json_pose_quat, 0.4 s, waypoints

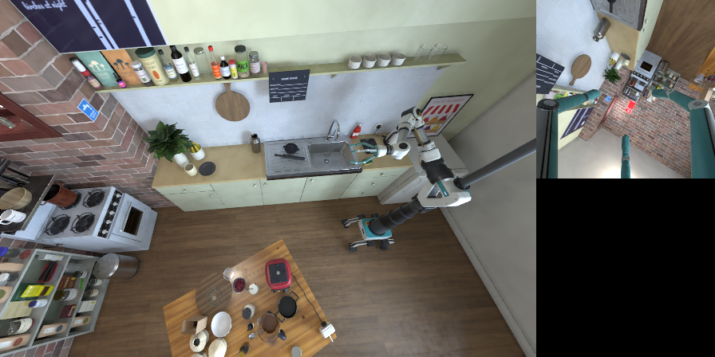R 643 -260 694, 95 -17 -26, 18 98 0, 113, tips 0 -63 199, 54 31 199, -55 31 200. Base. Camera 1225 476 1698, 0 -50 -87, -100 6 -4
{"arm": {"position": [0.643, -0.260, 0.694], "rotation": [0.606, 0.071, 0.790, -0.053], "gripper": 0.113, "thumb": [0.000, -0.063, 0.199], "index": [0.054, 0.031, 0.199], "middle": [-0.055, 0.031, 0.200]}, "base": [0.000, 0.000, 0.000]}

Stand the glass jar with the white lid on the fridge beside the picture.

{"arm": {"position": [0.644, -0.259, 0.693], "rotation": [0.605, 0.065, 0.791, -0.056], "index": [0.055, 0.031, 0.199], "middle": [-0.054, 0.031, 0.199]}, "base": [0.087, -0.015, 0.003]}
